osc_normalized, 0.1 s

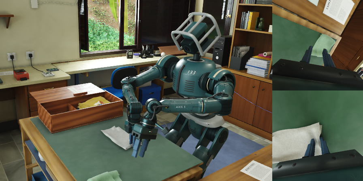R 489 34 25, 2 -3 -100, -1 100 -3, 19. L 646 299 152, 37 7 -93, 91 17 38, 35. Base. Camera 1230 1089 764, -55 -77 -32, -82 57 3

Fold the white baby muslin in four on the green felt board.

[0.001, -0.005, 0.003, -0.009, 0.001, 0.000, 0.74, 0.000, 0.000, 0.000, 0.000, 0.000, 0.000, 0.36, 0.000, 0.000, 0.000]
